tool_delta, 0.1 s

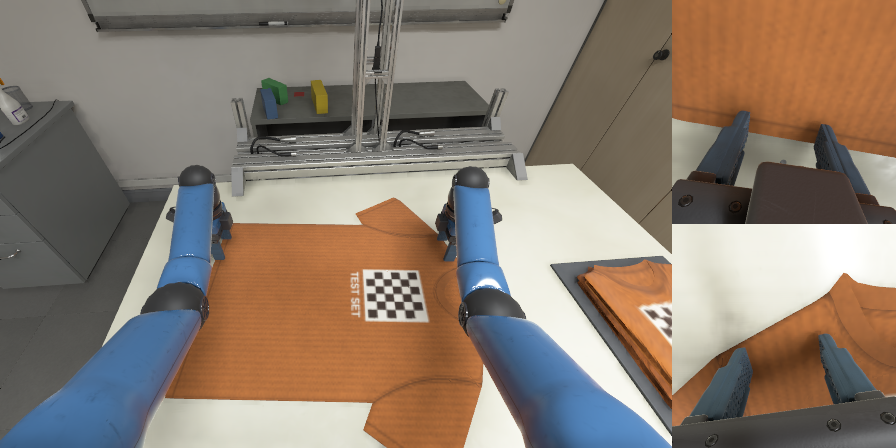R 307 663 571, 0 100 0, 0 0 -100, 65. L -318 664 577, 0 100 0, 0 0 -100, 65. Base. Head 0 45. Camera 692, 0 71 71, 100 0 0

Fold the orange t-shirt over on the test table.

R499501504500500500500 L500500504500500500500 B500500500
